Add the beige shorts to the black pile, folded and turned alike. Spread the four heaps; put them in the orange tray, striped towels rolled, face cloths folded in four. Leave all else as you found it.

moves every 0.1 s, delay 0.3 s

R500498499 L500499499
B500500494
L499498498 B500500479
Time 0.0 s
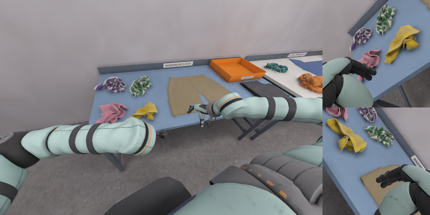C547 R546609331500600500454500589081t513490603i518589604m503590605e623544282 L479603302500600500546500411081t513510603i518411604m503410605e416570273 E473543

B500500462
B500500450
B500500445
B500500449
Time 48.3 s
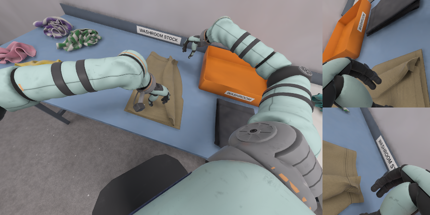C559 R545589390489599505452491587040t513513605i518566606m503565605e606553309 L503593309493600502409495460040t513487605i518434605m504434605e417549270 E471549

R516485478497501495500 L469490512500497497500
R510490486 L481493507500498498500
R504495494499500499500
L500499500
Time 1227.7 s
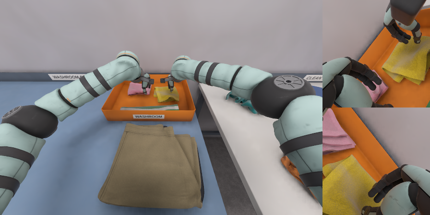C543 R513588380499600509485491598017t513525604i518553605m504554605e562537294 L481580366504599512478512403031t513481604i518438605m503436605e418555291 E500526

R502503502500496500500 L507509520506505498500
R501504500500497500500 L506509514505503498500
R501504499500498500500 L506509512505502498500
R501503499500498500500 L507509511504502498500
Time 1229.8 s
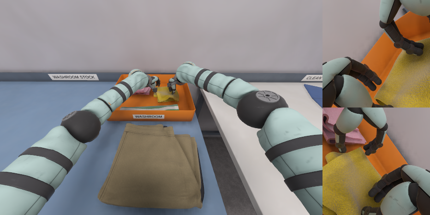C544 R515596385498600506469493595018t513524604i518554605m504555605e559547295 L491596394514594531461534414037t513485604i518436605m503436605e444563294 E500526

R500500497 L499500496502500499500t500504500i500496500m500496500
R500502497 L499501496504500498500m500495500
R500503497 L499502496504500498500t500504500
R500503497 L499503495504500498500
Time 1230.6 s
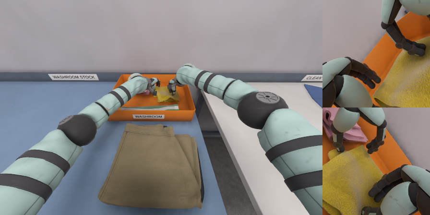C544 R515599385498600506469493595018t513524604i518554605m504555605e559548295 L491598393517591537462541417045t513489604i518432605m503431605e440566293 E500526

R500503497t501506499i500497499m500498499 L500503497
R500503497t501509498i500495499m500497499 L500503497
R500503497m500497499 L500503497
R500504498t500504499i500498500 L500503498
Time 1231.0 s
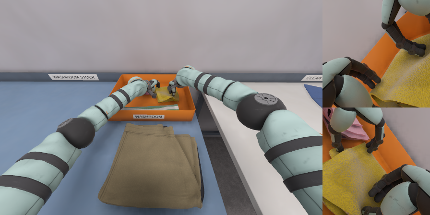C543 R515601385498600506469493595017t513525604i518554605m504555605e559549295 L491600393518590539463543418045t513490604i518432605m503431605e438569292 E500526

Rt500501500 L500502498t500501501
Rt500499500i500501500m500499500 L500502498t500502501
Rt500498501
Rt500497501 Lt500503500
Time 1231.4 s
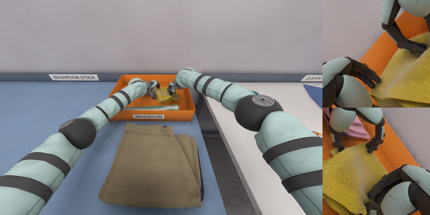C543 R515602385498600507470493595009t513531603i518550604m503553604e559550296 L491601394518590539462543418044t513488604i518432605m503431605e438570293 E500526

Rt500496501i500502501 Lt500504500
L500502496t500505500
L501501493
Rm500500501 L501501492
L500501492t501507501
R501501497 L500501492t501508501
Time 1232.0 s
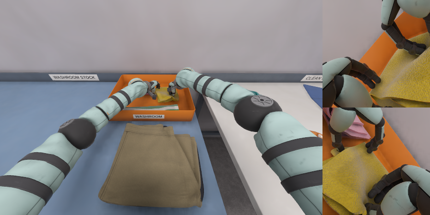C543 R515602385498600507470493595010t513530603i518551604m503553605e558551296 L491601393518590539462543418043t512487604i518432605m503431605e438570293 E500526

L500501492t501509500
R500501498500499500500 L501501492t501509500
L501501493t501510500e496501499
Lt501510500e498500499
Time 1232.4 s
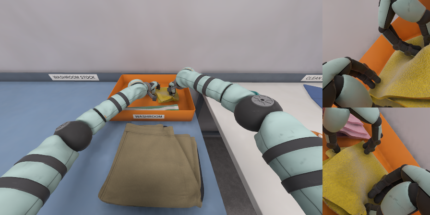C543 R515602385498600507470493595010t513529603i518551605m503553605e559550295 L491601390518590540462543418042t512487605i518432605m503431605e434572292 E500526

Rt500497501 L500502497t502510500
Lt502510500
Lt502510500
Lt502510500
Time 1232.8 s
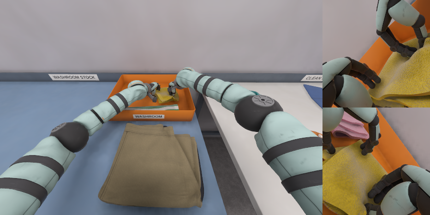C543 R515602385498600507469493595010t513529603i518551605m503553605e559551296 L492601388518590540463543418044t512488604i518432605m503431605e432573292 E500526

Lt502511500
L500499499500501500500
L500495499t502511500
L500493499499500500500
L500491499499501500500t500501500i500501500
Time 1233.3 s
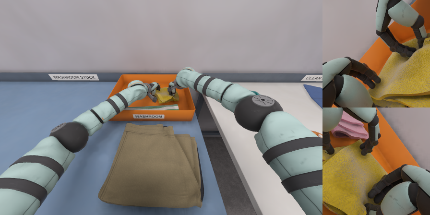C543 R515602385498600507469493595010t513529603i518551605m503553605e559551296 L492601388518590539462543418045t513489605i518432605m503431605e432573292 E500526

L501489498499501501500t499488500i500506500m500503500
L501489498t500474497i500513498m500507499
L500492498499500500500t499499500i500498500m501500500
L500496499t499501499i500496500m500500501
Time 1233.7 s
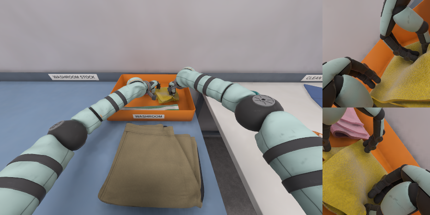C543 R515602385498600507469493595011t513529603i518551605m503552605e559550295 L492598388519591538461542418053t514497605i518432605m503431605e431571292 E500526

Lt499509501i500491501m500496501
hold
L500499498t500502500
hold
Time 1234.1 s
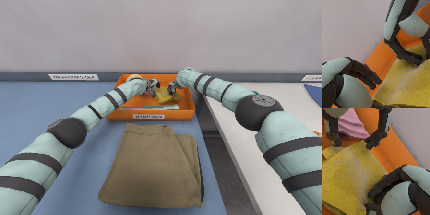C543 R515602385498600507469493595011t513529603i518551605m503552605e559550295 L492596388518591537461541418041t513487604i518434605m503433605e432569292 E500526

L500499498500501500500t500495500i500504500m500505500
L502498495499502501500t500489500i500510500m500510500
L503498493497502502500t500488500i500512500m500513500
L504497493497502502500t500488500i500512500m500513500
L504497493497502501500t500499500i500502500m500502500
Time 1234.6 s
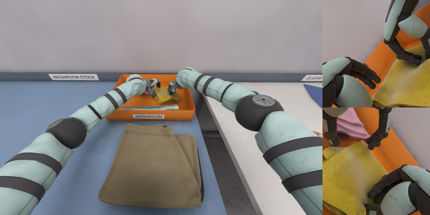C543 R515602385498600507469493595011t513529603i518551605m503552605e559550295 L492596387518591536460541418042t513488605i518433605m503434606e431569292 E500526

L504497492497502501500t501488497i500508498m500505498
L504497492498502502500t500499500i500503500m500503500
L503498493498502502500t500497500i500504500m500504500
L504498493497503501500i500499500m501500500
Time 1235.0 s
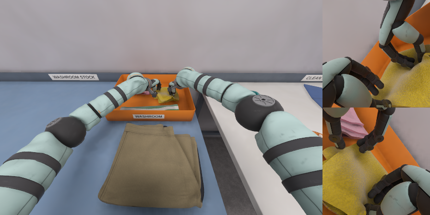C543 R515602385498600507469493595011t513529603i518551605m503552605e559550295 L494595384517593532456536418020t513477605i518444605m503445606e431568292 E500526

L504497493497503501500t501485495i500509497m500505498
L504497493497502501500t500498500i500501500m500501500
L503497493497502502500t501492497i500505499m500504499
L504498493498502502500t499507502i500495502m500498501
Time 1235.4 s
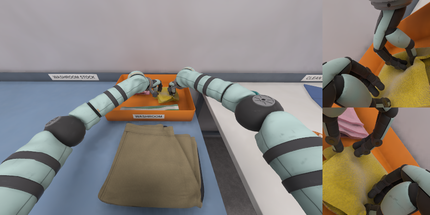C543 R515602385498600507469493595011t513529603i518551605m503552605e559550295 L495595381516595527452532418013t513474604i518448605m504448605e431567293 E500526

L505500495498502501500t499505501i500498501
L506502497498502501500t499506502
L506502497498502501500
L507502497498501501500t500501501
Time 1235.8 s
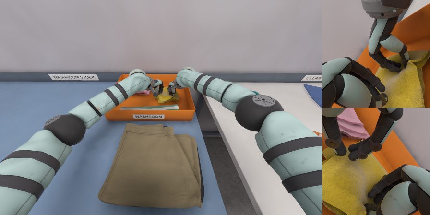C543 R515602385498600507469493595011t513529603i518551605m503552605e559550295 L497594379514596524449528419005t513468603i518451605m504451605e432566293 E500526

L506502498498501502500
L506501497498502502500
L507501497498502501500
L506502497
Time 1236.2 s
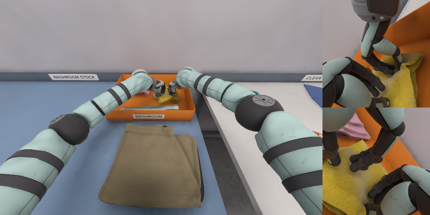C543 R515602385498600507469493595011t513529603i518551605m503552605e559550295 L500596378513597520447524419011t512473604i518449605m504449605e435565293 E500526

L503501498499501500500
hold
hold
hold
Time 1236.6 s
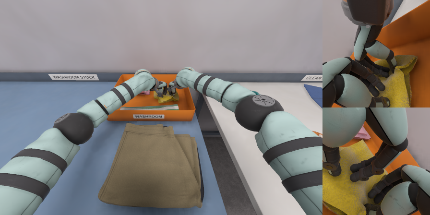C543 R515602385498600507469493595011t513529603i518551605m503552605e559550295 L502597377512598517444521420011t512473605i518449605m504449605e438565294 E500526

hold
hold
L499499499
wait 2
L500502499
L500505499500500501500
L499505498
L499505498
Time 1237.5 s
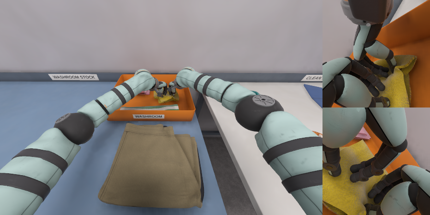C543 R515602385498600507469493595011t513529603i518551605m503552605e559550295 L502597378512598517444521420011t512473605i518449605m504449605e438565294 E500526

L499505498499499500500
L500505498
L500505499
L500506499
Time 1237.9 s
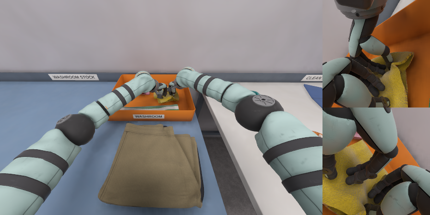C543 R515602385498600507469493595011t513529603i518551605m503552605e559550295 L502600378511598517444520420011t512472605i518449605m504449605e439566293 E500526

hold
hold
L500503499499500501500
hold
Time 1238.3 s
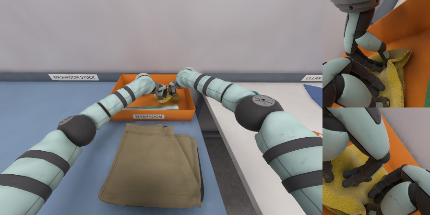C543 R515602385498600507469493595011t513529603i518551605m503553605e559550295 L502602378512598516444520419010t512472605i518449605m504449605e439567293 E500526

hold
L498502499t501501499
L496502500
L494503500t501501500m500501500
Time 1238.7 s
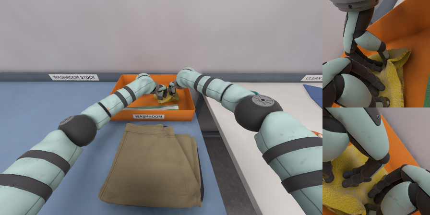C543 R515602385498600507469493595011t513529603i518551605m503553605e559551296 L502602378511598516444519419010t512472605i518449605m503449605e440567294 E500526

L493502500
L493502501t500499500i500502499
L493502501t500494498i500506498m500503499
L493502501t500490497i499509497m500505498
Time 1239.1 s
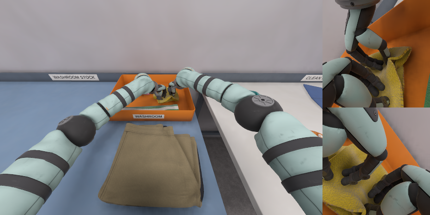C543 R515602385498600507469493595011t513529603i518551605m503553605e559551296 L501602378511598516444519419010t513471604i518449605m504448605e439567294 E500526

L493502501t500492497i499507498
L493502501t500495499
L493501500t500499500i500501500
Lt500501501i500501500m500502500
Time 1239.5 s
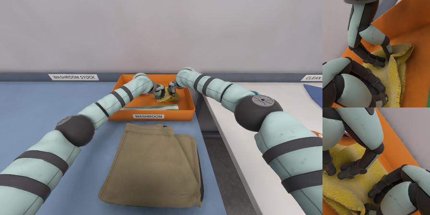C543 R515602385498600507469493595011t514529603i518552605m503553605e559551296 L499602379511598516444519419001t514465602i517454604m504450605e438567293 E500526

L497501499500500500500t500502501i500500501
Lt499503501
Lt499504501
L498502500i500499500
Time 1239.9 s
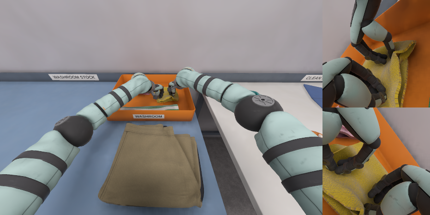C543 R515602385498600507469493595011t514529603i518552605m503553605e559550295 L497602379511598516444519419000t514464602i517454604m504451604e437567293 E500526

R501502500502500501500 L499502502501500500500t500504501
R501502502503500501500 L499501503502499499500
R502501503504500501500 L499502504t500503501i500498501m500500501
R502501503505500501500 L499502505502499499500
R502502503505500501500 L499501504502499499500t499503501
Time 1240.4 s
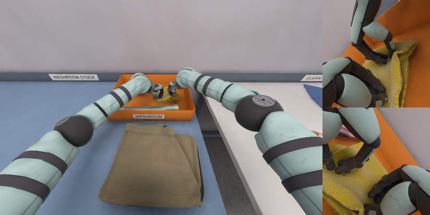C543 R515602385497600508469492595012t514528603i518552605m503552605e559551296 L497602380512598517444520420001t513467603i517454604m504452604e437567293 E500526

R502502503504500501500 L499502504502499499500
R502501504504500501500 L499502504502499499500
R502502504504500501500 L499502505502499498500
R502502503505500501500 L499502505502498498500
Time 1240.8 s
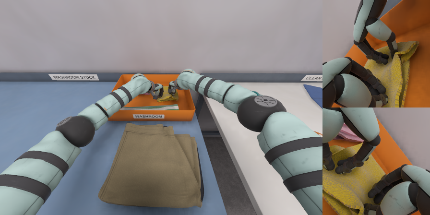C543 R515602388495599514469485594012t514528604i518552605m504552605e561551296 L497602382514597520446524420002t513468603i517454604m504452605e438568293 E500526

R502502503505500501500e498502500 L499501504503498499500
R502502504504500501500 L500502504503499499500
R501501504504500501500 L500502504502499499500
R501502503504500501500 L499502504502499499500
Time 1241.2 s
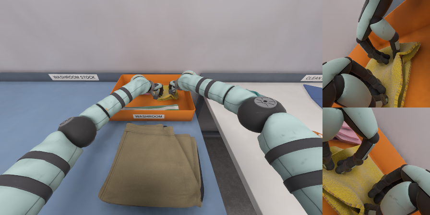C543 R516602390493598521469478593012t515528604i518552605m503552605e562552296 L497602384516596523448528419002t513468603i517454604m504452605e439568293 E500526

R502502503504500501500 L499502505502499499500
R502502503504500501500 L499501505502499499500
R501502503504500502500 L500501504502499499500
R501502503505500501500 L500502504503499499500
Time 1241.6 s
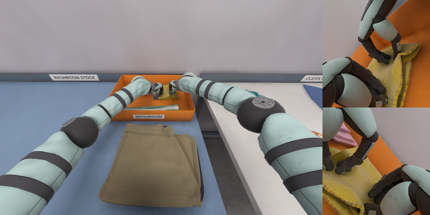C543 R516602392491596526470472591012t515528603i518552605m503553605e561552296 L497603387517595527449532420002t513468603i517454605m504452605e441569293 E500526

R502502503505500501500 L499502504503499499500
R501502503504500501500 L499502504502499499500
R501502502504500501500 L500501504502499499500
R501501501
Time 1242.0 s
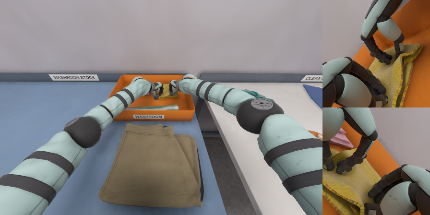C543 R516602395489594532471466589011t515529603i518552605m503553605e561553296 L498603390519593531451536421002t513468603i517454605m504452605e443568293 E500526

hold
L499501498500499500500
L499501498
L499501498500500500500
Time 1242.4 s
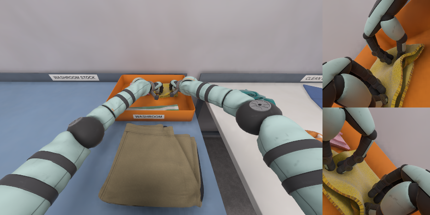C543 R516602396488592537471461588011t515529603i518552605m503553606e561554296 L498603392520592533452539421002t513468603i517454605m504452605e445568293 E500526

hold
hold
R500499498 L499499498t500503501
R501497498t498495501i500502500m500501500 L499497498t500505501i501495501m499497500
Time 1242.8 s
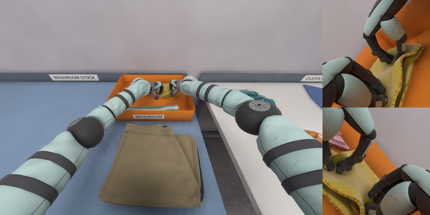C543 R516602396487592537471461588011t515529603i518552605m503553606e561554296 L498603392520592534453539421002t513468603i517454605m504452605e445568293 E500526

R501496499t498493501i500504500m500504500 L500496498t500509501i501491501m499493500
R500494498t498491501i500506500m500506500 L500494498t500512501i500488500m500490500
R500493497t498491501 L499493497t500511501i500490500m500490500
R501493496500501500500t498492501 L499492496t500510501i500492500m500492501
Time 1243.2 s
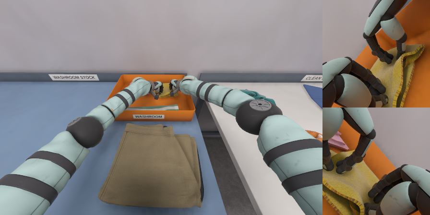C543 R516601396487592537471461588013t515528603i518553605m503553606e561554295 L498602392520592533453539421005t513469603i518452605m504451605e445568293 E500526

R500489491498502499500t498493501 L496489492498498501500t500507500i500497500m500497500
R500485487496504499500 L491484489496496502500t500502500
R499483484496504499500t499498500 L488482488496495502500t500499500i500501500m500501500e484491501
R499484484495504499500t500502500 L489483488496495502500
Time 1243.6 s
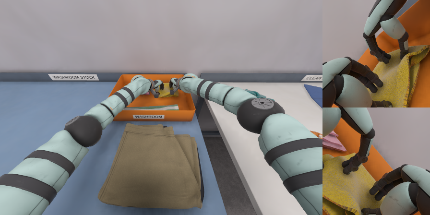C543 R516599396488592536472462588026t513520604i518559605m503559606e561552295 L497600391519592533453538420027t513480604i518441605m503440605e444567293 E500526

R500484485495505499500 L490483488495495502500
R500485486495504499500 L490483489495495502500
R500484486495504499500 L489483490495495502500
R499484486495505498500e496486499 L489483490495496502500
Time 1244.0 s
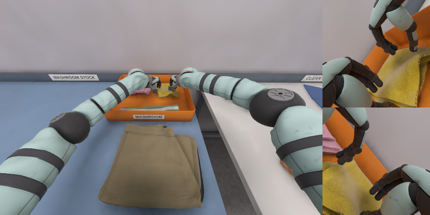C543 R516592391492595531477468592029t512518605i518559605m503559606e566545295 L492593387514595528458532415027t513481604i518441605m503441605e436564293 E500526

R500484486495505498500 L489483490495496502500
R499485487495504499500 L490484490496495502500
R500490492 L495490493
R500496496 L498496497
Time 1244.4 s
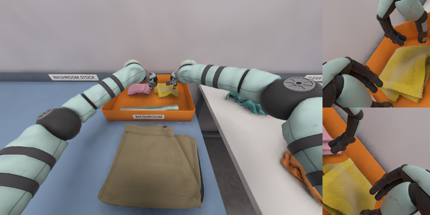C543 R516586385496597524484475596027t512520605i518559605m503559606e567538293 L487586383509597522464524410027t513481604i518441605m503441605e431560293 E500526

R500499498499500500500
hold
hold
R500498498
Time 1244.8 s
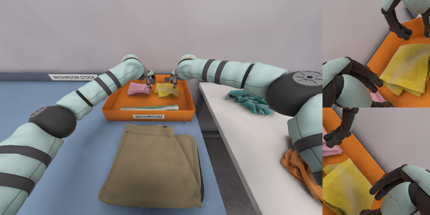C543 R516583383497598521486479597027t512520605i518559605m503559606e568534293 L485583381507598520467521408027t513481604i518441605m503441605e428558293 E500526

hold
hold
hold
L500498498
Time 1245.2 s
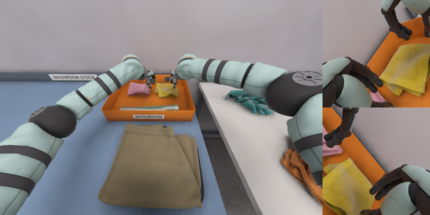C543 R516583383497598520486480597027t512520605i518559605m503559606e567534293 L485583381507598520467521408027t513481604i518441605m503441605e428558293 E500526

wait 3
R504504502503504498500 L494494490498497501500
R508509507505508496500 L488490481497495501500
R508511508505508495500 L486489479497495501500
R508512508505508495500 L486489479496495501500
R508512508506509496500 L487489479496494501500
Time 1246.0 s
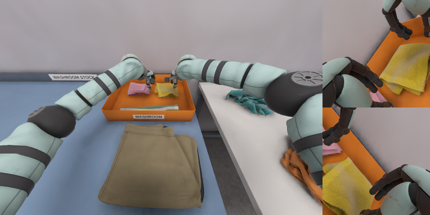C543 R517584384498598522488478597027t512520605i518559605m503559606e567534293 L484582379506598519468520407027t513481604i518441605m503441605e427557293 E500526

R509512508506509496500 L487489479496494501500
R509511508505509495500 L486488479496494501500
R508510507505508495500 L486488480496494501500e487489496
R505508503504505497500 L489489481496495500500
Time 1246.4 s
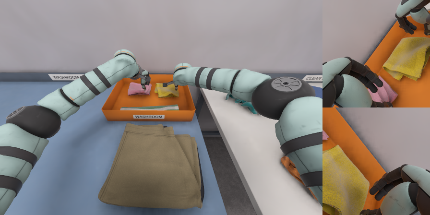C543 R521589388508595529499471596027t512520605i518559605m503559606e562538294 L478578370504599515476515404027t513481604i518441605m503441605e419555291 E500526

R503506500 L491488482496495500500
R502504498 L492488482496494501500
R502504498 L492489482496494501500
R502504498 L492488482496494500500
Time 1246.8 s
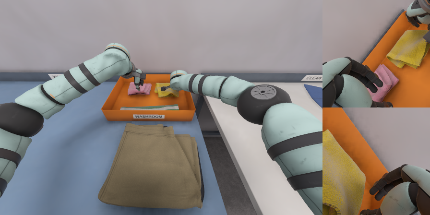C544 R525594392517593534508465593027t512520605i518559605m503559606e557543295 L473573362502599510484510402027t513481604i518441605m503441605e412551289 E500526

R502504498 L492488483496495500500
R501504498 L493489483496495501500
R501503498 L493489484496495501500
R501501498 L496493489
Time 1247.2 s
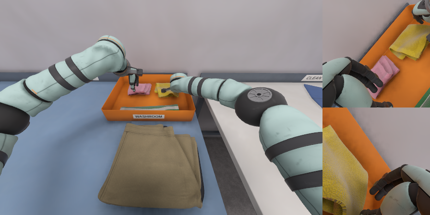C544 R525597392518592534508464593027t512520605i518559605m503559606e556545295 L469568354501600505493505400027t513481604i518441605m503441605e408546287 E500526

L499496496499499500500
hold
hold
hold
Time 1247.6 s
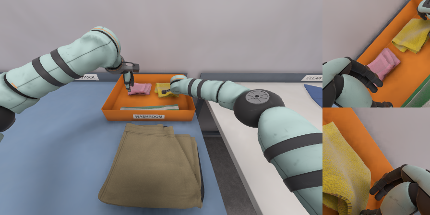C543 R525599392518592534508464593027t512520605i518559605m503559606e556546295 L466565348500600501500501400027t513481604i518441605m503441605e405542285 E500526

R501498497
hold
L501498499
hold
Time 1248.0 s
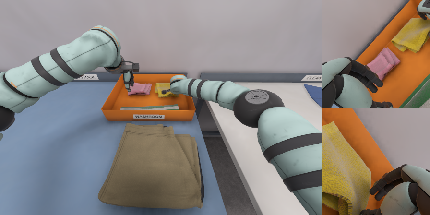C544 R525599392518592534508464593027t512520605i518559605m503559606e556546295 L466565348500600500500500400027t513481604i518441605m503441605e405542285 E500526

hold
R501501498
R501503498
R501503498
R501503498
R501504498
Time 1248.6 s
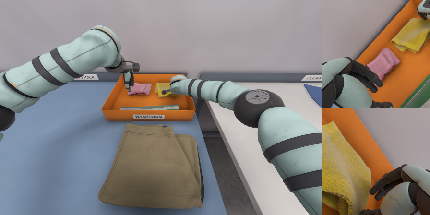C543 R525599392518592534508464593027t512520605i518559605m503559606e556546295 L466565348500600500500500400027t513481604i518441605m503441605e405542285 E500526

R501504498
Rt501500500
Rt501499500
Rt501498500
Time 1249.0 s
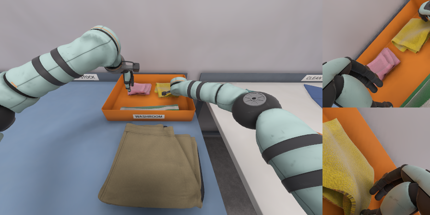C543 R525601393518592534508464593026t512520605i518559605m503559606e556548295 L466565348500600500500500400027t513481604i518441605m503441605e405542285 E500526

hold
R501501499500500500500t501497500
R503500499
R505500499t501496501e497501500
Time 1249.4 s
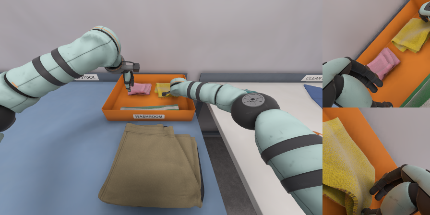C543 R525602393518592534508464593025t512522604i518559605m503559606e556548295 L466565349500600500500500400027t513481604i518441605m503441605e406542286 E500526

R507500499t501496501
R507500499
R507501499
R507500498
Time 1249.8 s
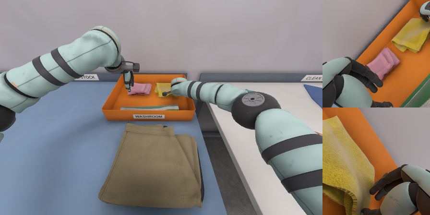C543 R526602393518592534508464593026t513521604i518559605m503559606e556548295 L466565349500600500500500400027t513481604i518441605m503441605e406542286 E500526

R507500498t499497501
R507500499
R507500499
R506500499
